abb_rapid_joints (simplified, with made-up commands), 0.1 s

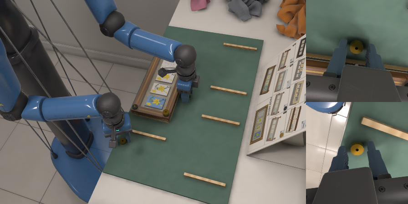R joints -14 -17 116 0 -99 -106, 319 -157 35, -1 0 -100, 87 50 -1, 36. L joints -16 12 85 0 -96 16, 494 93 34, 0 0 -100, 0 -100 0, 36. Torso joints 741. Base. Camera 724 -620 1074, -27 51 -82, 94 33 -11
T_ROB_R: MoveAbsJ [-13.9,-17.2,115.7,0.0,-98.9,-106.0], v10, fine, tool0;
T_ROB_R: g_MoveTo 36.3;
T_ROB_L: MoveAbsJ [-16.4,11.9,84.5,0.2,-96.3,16.4], v10, fine, tool0;
T_ROB_L: g_MoveTo 35.7;
Set_torso [741.1];
Set_base [0.0,0.0,0.0];

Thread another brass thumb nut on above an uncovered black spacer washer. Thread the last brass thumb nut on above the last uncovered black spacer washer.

T_ROB_R: MoveAbsJ [-14.0,-17.6,114.7,-0.1,-97.1,-105.9], v60, fine, tool0;
T_ROB_R: g_MoveTo 0.3;
T_ROB_L: MoveAbsJ [-16.4,12.0,83.2,0.2,-95.0,16.4], v60, fine, tool0;
T_ROB_L: g_MoveTo 0.0;
Set_base [-0.1,-0.1,0.0];
